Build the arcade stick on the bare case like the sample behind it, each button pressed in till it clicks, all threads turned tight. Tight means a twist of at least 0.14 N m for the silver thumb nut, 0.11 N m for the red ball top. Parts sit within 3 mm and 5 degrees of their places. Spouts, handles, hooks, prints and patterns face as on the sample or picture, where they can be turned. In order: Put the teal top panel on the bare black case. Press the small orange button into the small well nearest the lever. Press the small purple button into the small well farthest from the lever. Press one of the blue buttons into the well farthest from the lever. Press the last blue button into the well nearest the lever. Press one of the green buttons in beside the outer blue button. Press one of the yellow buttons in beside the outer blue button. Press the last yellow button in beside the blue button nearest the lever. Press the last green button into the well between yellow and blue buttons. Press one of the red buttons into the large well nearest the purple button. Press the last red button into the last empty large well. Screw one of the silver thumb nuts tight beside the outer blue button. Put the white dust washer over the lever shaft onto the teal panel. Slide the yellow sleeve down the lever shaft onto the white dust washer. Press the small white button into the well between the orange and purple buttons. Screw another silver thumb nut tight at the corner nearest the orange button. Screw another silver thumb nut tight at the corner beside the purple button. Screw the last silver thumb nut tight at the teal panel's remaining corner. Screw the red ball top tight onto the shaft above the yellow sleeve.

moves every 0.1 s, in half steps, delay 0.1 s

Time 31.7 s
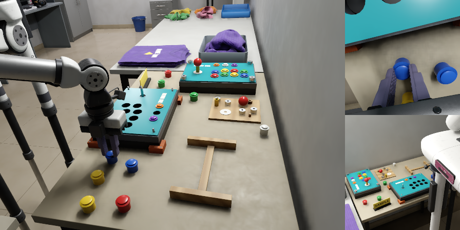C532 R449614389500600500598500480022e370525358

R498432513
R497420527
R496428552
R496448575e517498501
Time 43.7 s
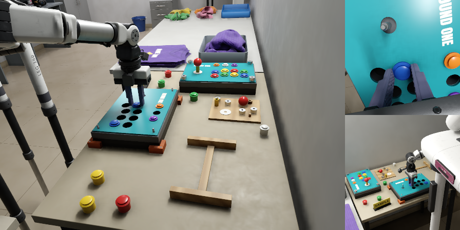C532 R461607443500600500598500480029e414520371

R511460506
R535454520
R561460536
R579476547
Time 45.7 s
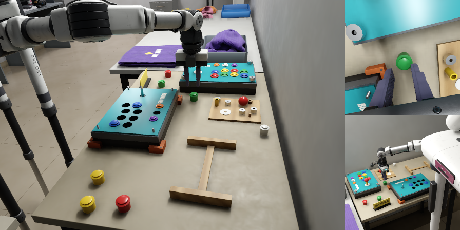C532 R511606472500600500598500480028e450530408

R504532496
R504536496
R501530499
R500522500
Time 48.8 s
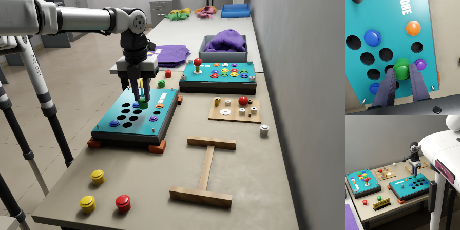C532 R468594425501600500598499480022e404517367

R453510449
R463512460
R477514475
R488512487
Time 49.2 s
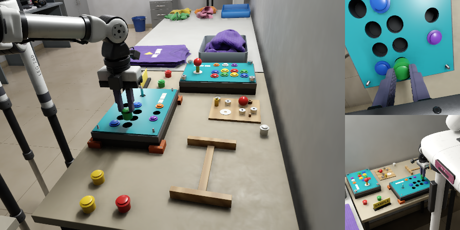C532 R458596415500600500598500480022e389517362

R496508496
hold
R500500500
hold
R500500500
R501508501
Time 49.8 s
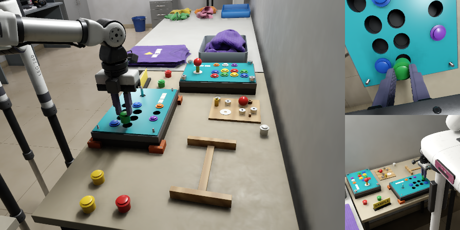C532 R457598414500600500598500480022e387517362

R504514502
R503514500
R501514501
R500514500
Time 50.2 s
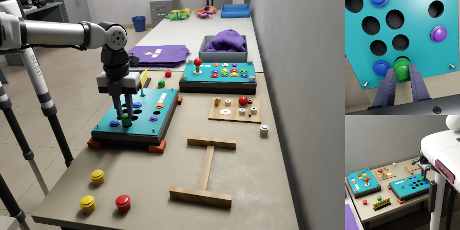C532 R458600414500600500598500480022e388519361

R500516500
R500520500
R500524500
R500524500
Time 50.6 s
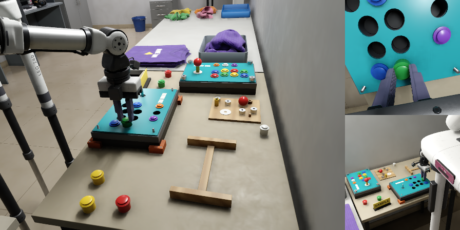C532 R458604414500600500598500480022e389520361

R500522500
R500526500
R500538500
R500540500
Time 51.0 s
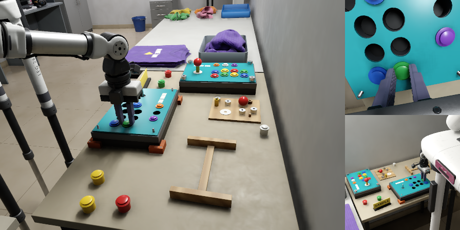C532 R458606414501600499598499480023e390522361

hold
hold
R500520500
R500506500501500501510
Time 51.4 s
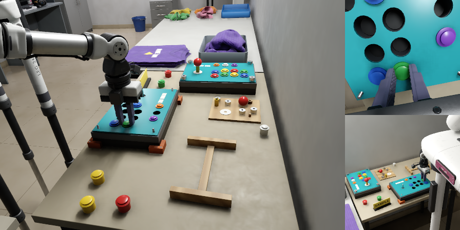C532 R458607414501600499598499480022e390522361

R500502500501500501506
hold
hold
hold
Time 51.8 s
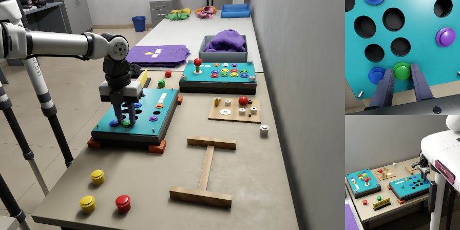C532 R458607414500600500598500480029e390522361

hold
R500498500
R499480496
R498460489
R489458461
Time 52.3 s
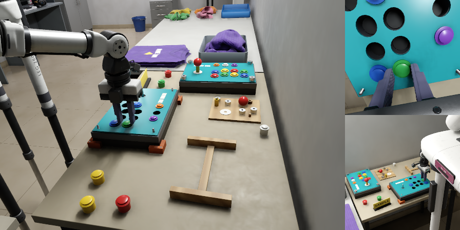C532 R457604414500600500598500480028e389521361

R479466433
R471484412
R470500403
R470510403
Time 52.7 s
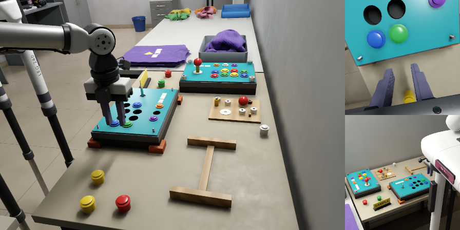C532 R453598399500600500598500480028e376518360

R470514405
R472518414
R478518425
R481518441
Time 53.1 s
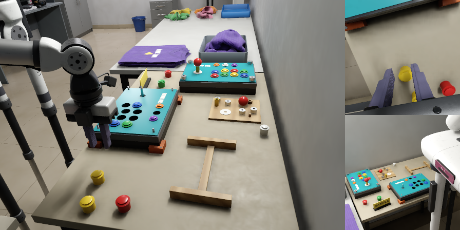C532 R447601379501600500598499480028e362521359

R485518454
R491516470
R495514486
R499508496
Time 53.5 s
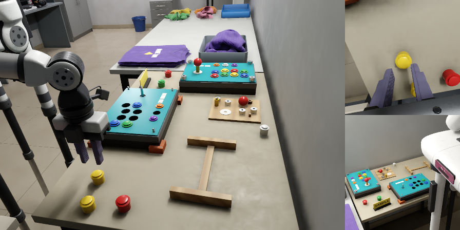C532 R444605370501600500598499480028e357523359

hold
hold
R503518500501500501500
R504534502
